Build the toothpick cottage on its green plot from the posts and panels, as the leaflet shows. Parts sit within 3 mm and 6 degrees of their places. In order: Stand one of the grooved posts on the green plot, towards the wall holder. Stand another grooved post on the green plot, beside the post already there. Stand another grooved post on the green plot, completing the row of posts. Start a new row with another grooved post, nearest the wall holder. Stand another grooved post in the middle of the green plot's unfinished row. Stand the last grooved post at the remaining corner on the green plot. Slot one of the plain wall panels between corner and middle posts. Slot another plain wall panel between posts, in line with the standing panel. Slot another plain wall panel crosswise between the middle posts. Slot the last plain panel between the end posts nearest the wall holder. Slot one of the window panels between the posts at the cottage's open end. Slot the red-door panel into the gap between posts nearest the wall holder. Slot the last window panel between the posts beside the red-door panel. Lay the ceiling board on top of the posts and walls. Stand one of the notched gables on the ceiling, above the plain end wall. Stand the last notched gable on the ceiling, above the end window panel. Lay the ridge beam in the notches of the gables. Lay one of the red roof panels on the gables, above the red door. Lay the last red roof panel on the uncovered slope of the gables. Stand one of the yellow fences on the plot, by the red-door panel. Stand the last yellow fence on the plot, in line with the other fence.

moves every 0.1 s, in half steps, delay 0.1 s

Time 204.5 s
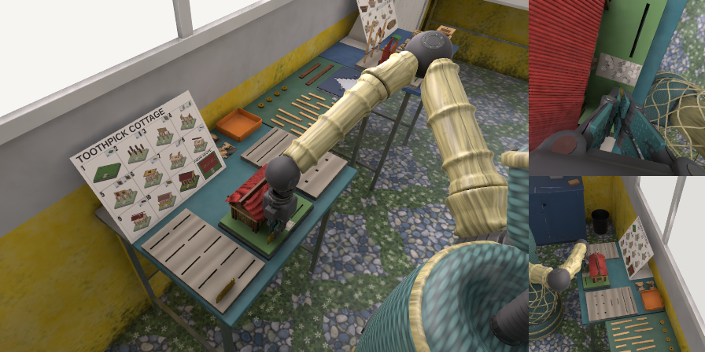C546 R514710397499600500581501441003e605604459

R499510497
R500510500
hold
hold
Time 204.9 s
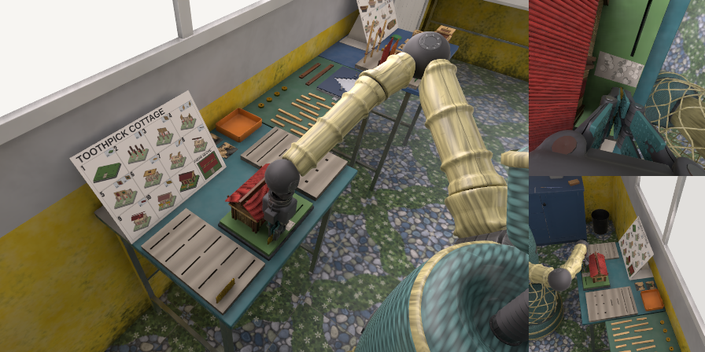C546 R513712397499600500581501441003e604605459

R500502500500502500510
R500502500500502500509
hold
hold
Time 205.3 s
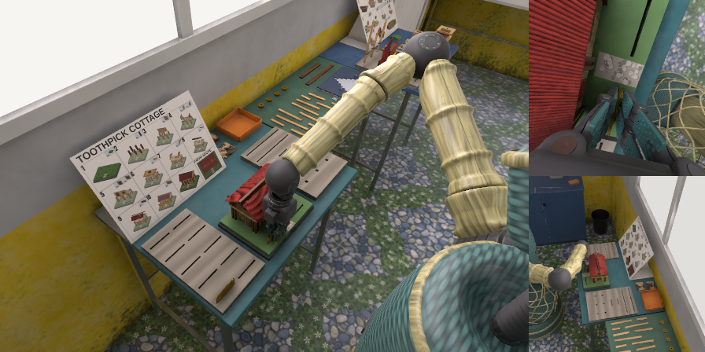C546 R514712397499600500580501440015e603605459

hold
hold
R500476500e510494498
R500450500e519482494
R499440497e520476492
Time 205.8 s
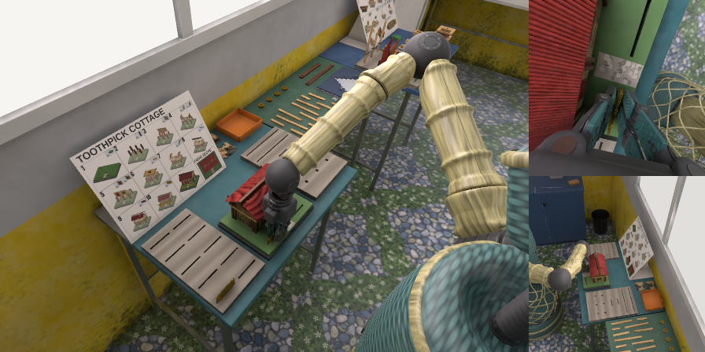C546 R513711397499600500580501440015e604604459

R495444491501498498506e509476491
R477456471e478474487
R459468447e440472477
R443480425e411470468
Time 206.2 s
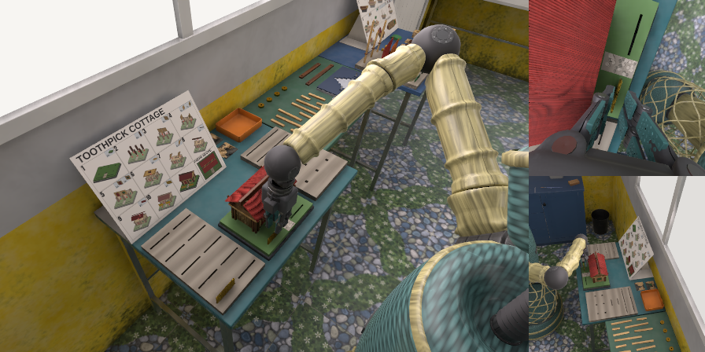C546 R512698394499600501581501441021e605599457

R434488412e393472459
R431496408e389480454
R430502408499500502500e389486450
R432510407e391494449
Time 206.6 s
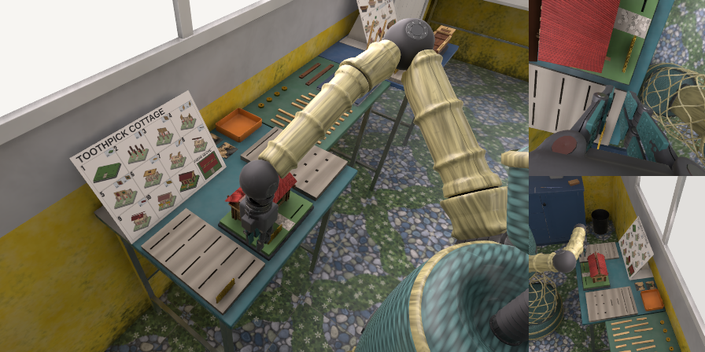C546 R498695376500600501581500441021e582593448

R431514408e395500446
R437524416e401508447
R445530426e415512451
R460534449e438516467
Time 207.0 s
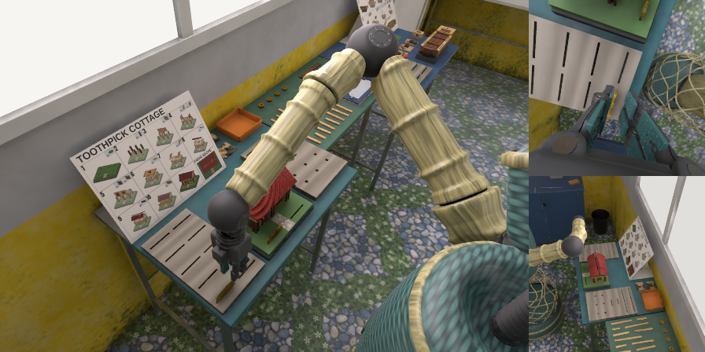C546 R483699356500600501581500441021e559592436

R478534472
R492524489
R498514499
R500508500
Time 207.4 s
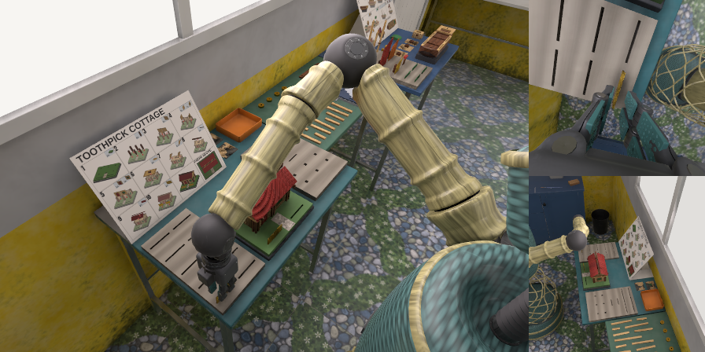C546 R477705349500600501581500441021e548595430

hold
R500502500
hold
hold
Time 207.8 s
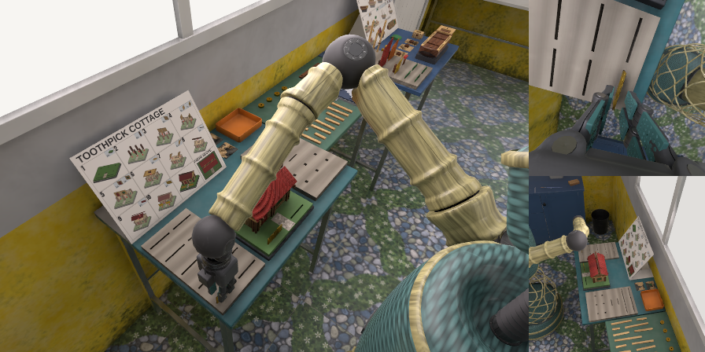C546 R477707349500600500581501441021e548596430

hold
R500508500
R500520500
R500530500
R501532498e489520504
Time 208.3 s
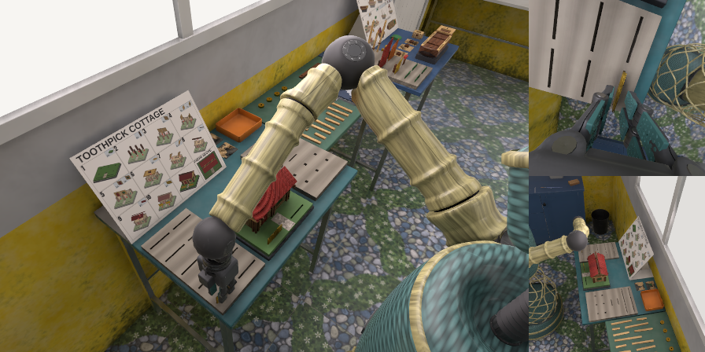C546 R477709349499600500581501441021e547596430

R501524498e491518505
R500514500e494508499
hold
hold
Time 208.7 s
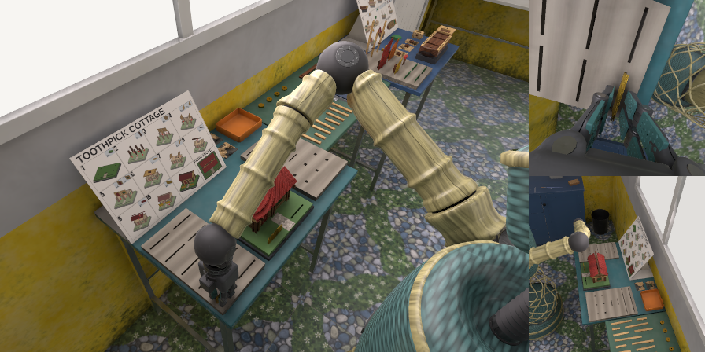C546 R477714349500600500581501441021e545599430

R500500500499502502479
R500500500
R500498500500500500500
hold
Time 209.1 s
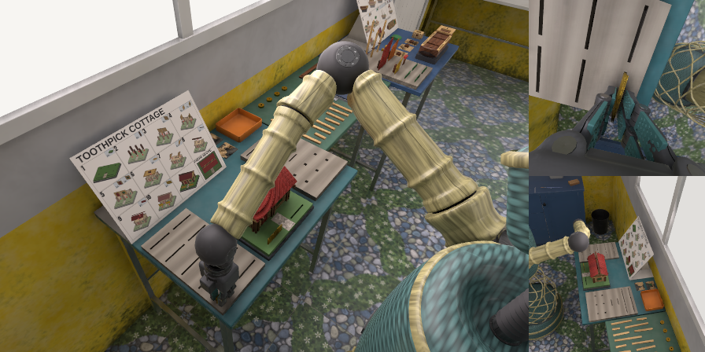C546 R477714349499600500580501440015e545599430

hold
hold
R500486500
R503468504
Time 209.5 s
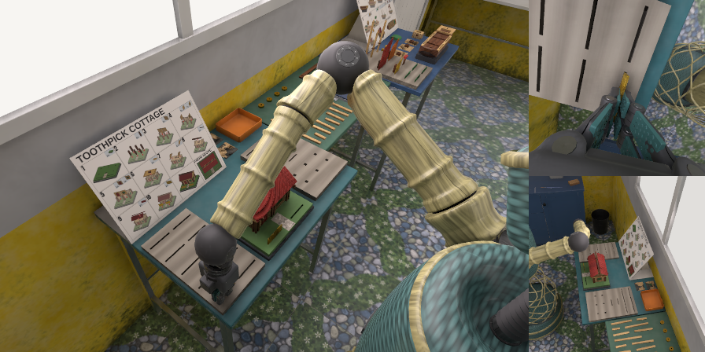C546 R477714349499600500580501441003e545599430

R519456525
R536452549e567480540
R552458570e589488555
R561464584e603490557
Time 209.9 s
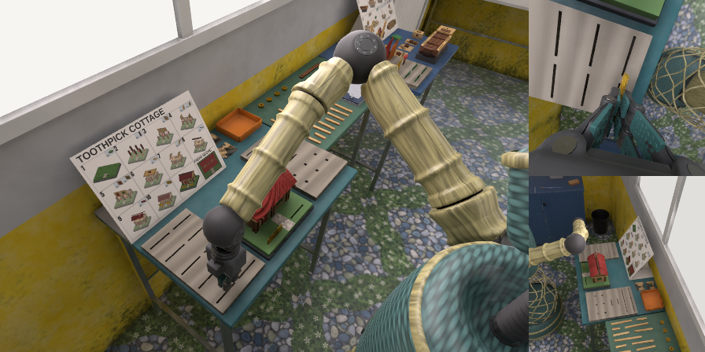C546 R481705354499600500580501441003e554595434

R568472589e610494556
R569478592e612498553
R569482592e614506549
R569488592e617512544
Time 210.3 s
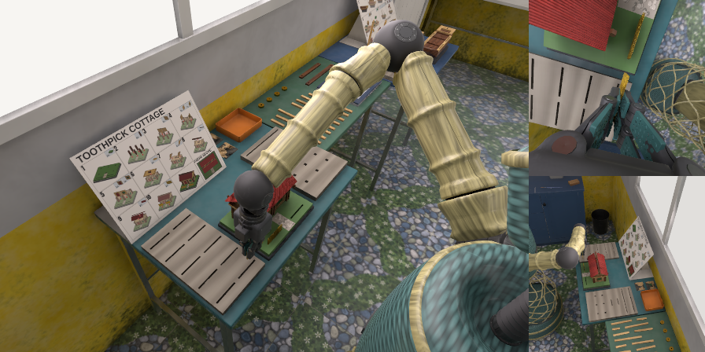C546 R498698376498600500580501441003e579593447

R569492592e618516540
R570494592e619522534
R570500594e619528530
R569508592e615536525
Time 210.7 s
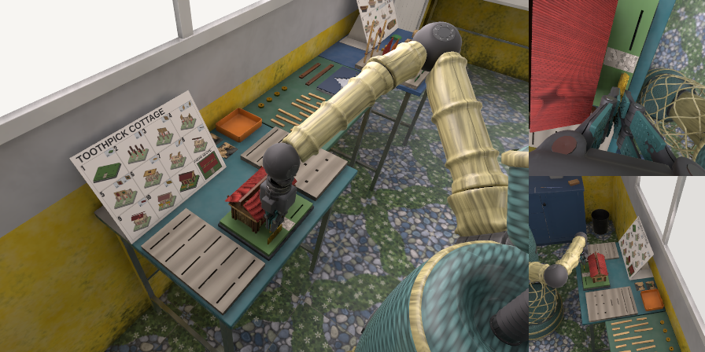C546 R513697396498600500580501440003e606597456

R563518584501500498500e602538519
R554528576e584540515
R537534552
R520536528
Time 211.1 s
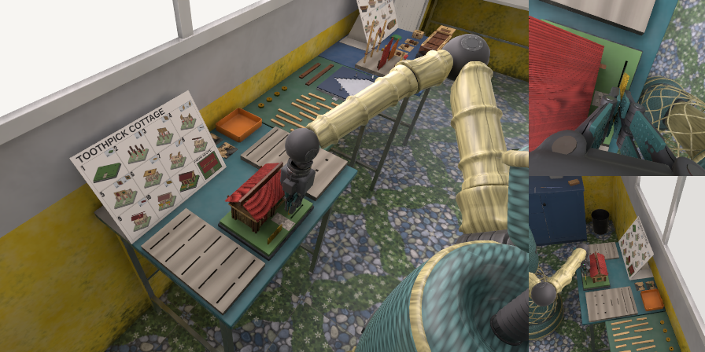C546 R526701414499600499580501440003e630606461

R506528510
R499514502
R500506500
R500504500
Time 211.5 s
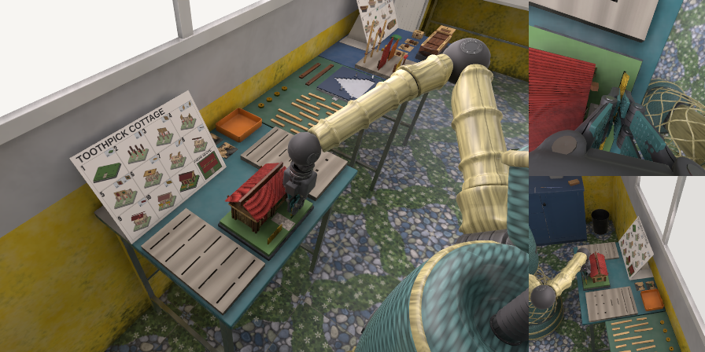C546 R528706416499600500580501441003e632609462

hold
hold
hold
R501504498
R501510498499500497500
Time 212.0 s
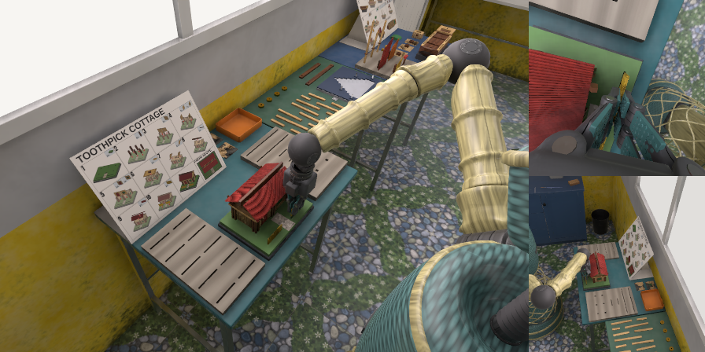C546 R528707416499600500580501440003e632609462

R500512500
R500510500
R500508500
R498508499
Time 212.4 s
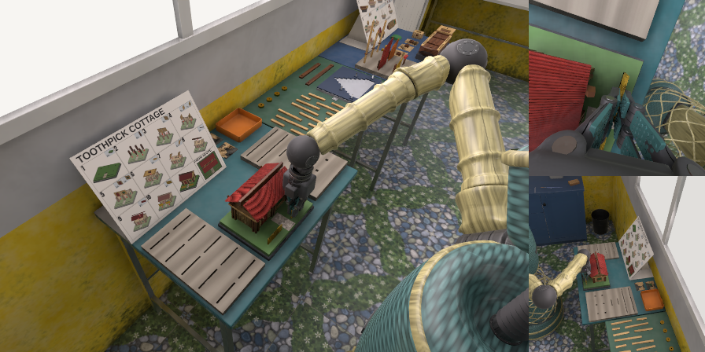C546 R528709416500600500580500440003e631610462

R498512499
R498512499e500512504
R500510500
R500508500
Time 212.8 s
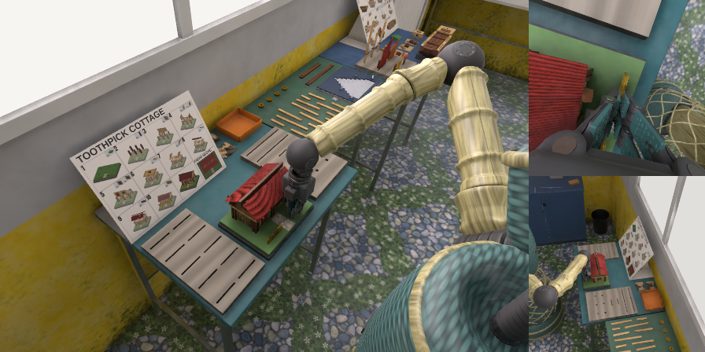C546 R528712416500600500580500441003e630611463

R499504497
R499502497
hold
hold
R501502498500500500510
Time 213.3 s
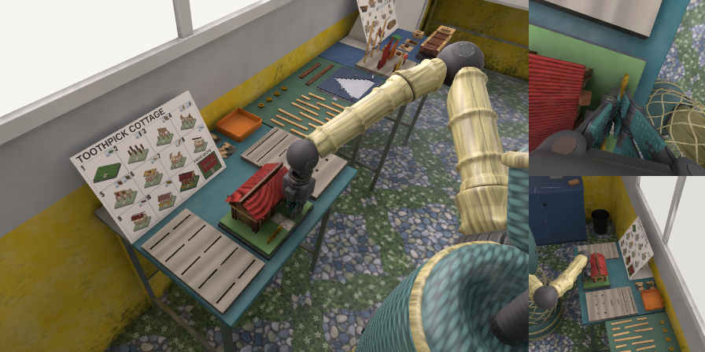C546 R528712416500600500580500441003e630612463

R501502498500500500509
hold
R498500499
hold
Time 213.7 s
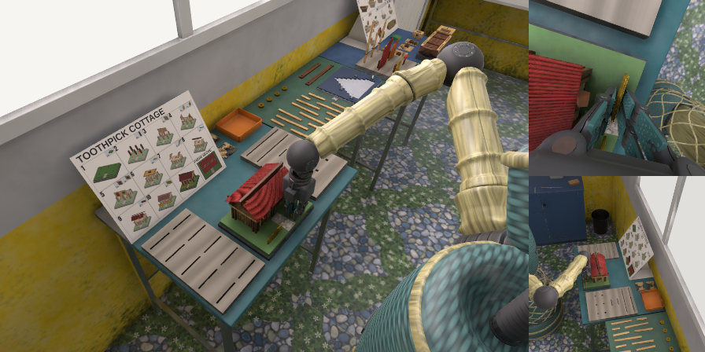C546 R528713416500600500580500441015e630612463

hold
hold
R500488500
R500474500
R501454498
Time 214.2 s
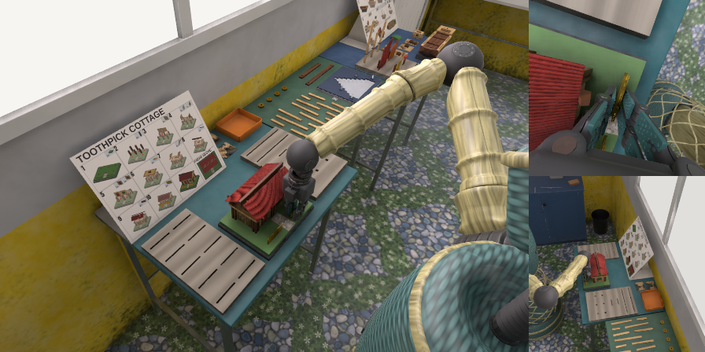C546 R528712416500600500580500441015e630612463

R502438496e520482492
R504424495
R507416495
R512410490
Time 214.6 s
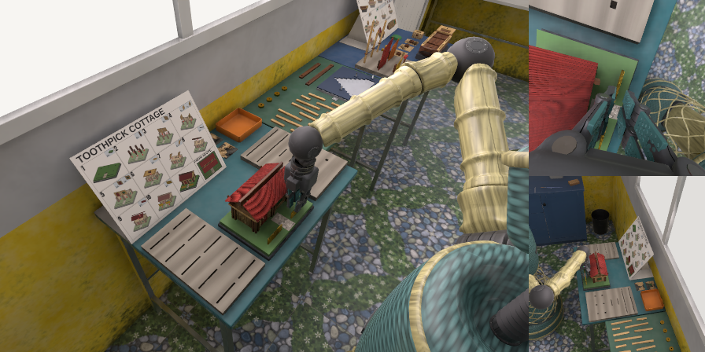C546 R528699416500600500580500441015e635607461

R516410486500500500540e535474484
R521420484500500500540e534482485
R524432483499500497540e529482487
R522446482499500497540e523486489
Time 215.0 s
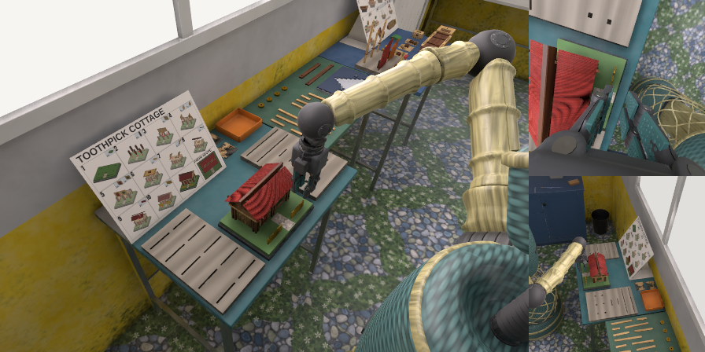C546 R532679413499600500580501440033e643601457

R517460484501500498540
R512476490500500500540
R507488495498500499522
hold
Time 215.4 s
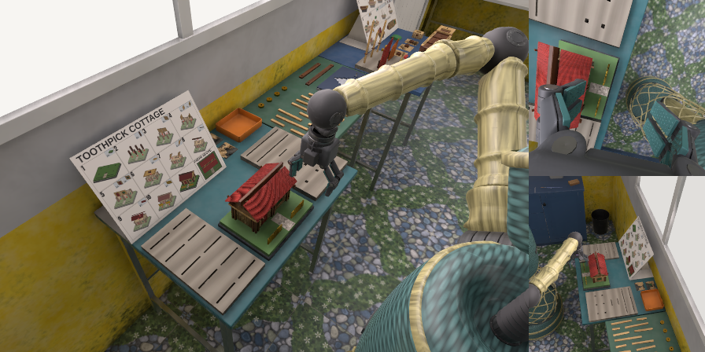C546 R536670410499600500580501441108e647598455

hold
hold
hold
hold
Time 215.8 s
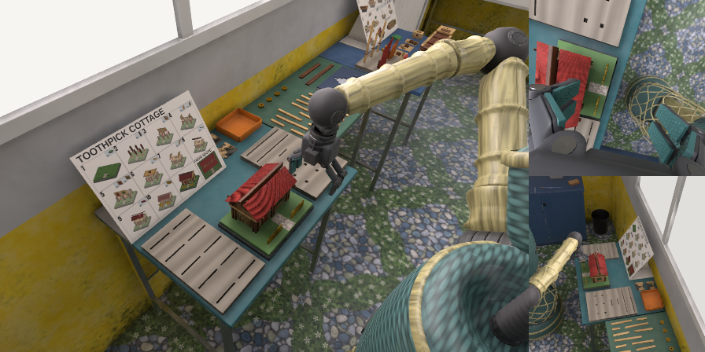C546 R536670410500600499580500441112e647598455

hold
hold
hold
hold
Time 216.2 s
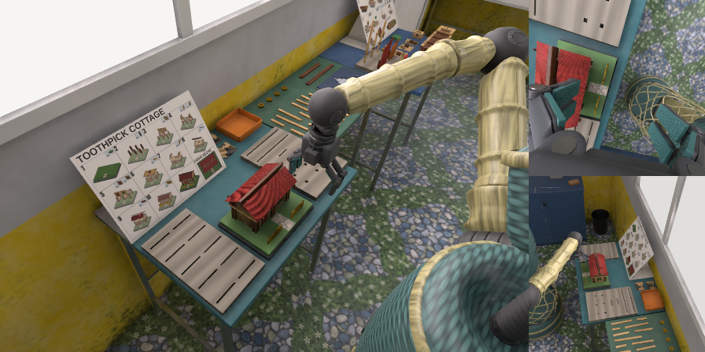C546 R537670410500600499580500441112e647598455

hold
hold
hold
hold
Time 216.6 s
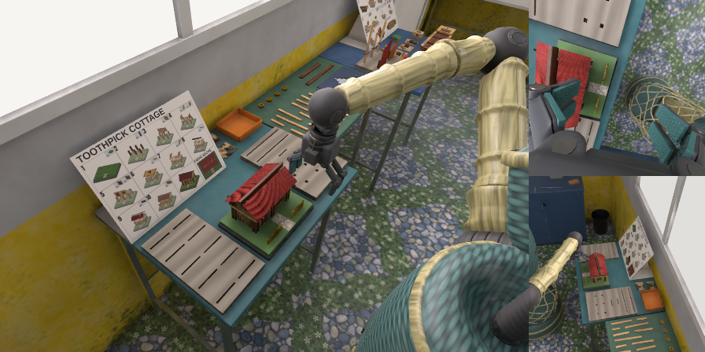C546 R537670410500600499580500440112e647598455

done
